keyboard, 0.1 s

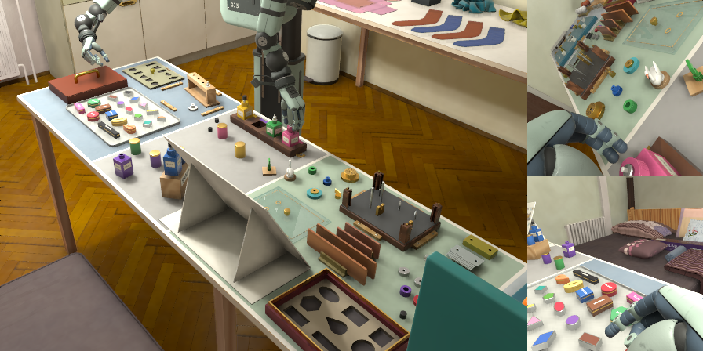R -600 826 2004, 74 58 -33, -42 2 -91, 14, tips 12 21 104, 13 58 106, 5 37 62, -9 34 55. L 87 849 1560, -1 100 0, -58 0 82, 35, tips 13 -15 104, 20 -63 105, 6 -63 105, -8 -34 55. Base. Camera 942, 0 56 83, 100 0 0

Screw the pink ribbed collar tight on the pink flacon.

R> x1 L> q11 x1
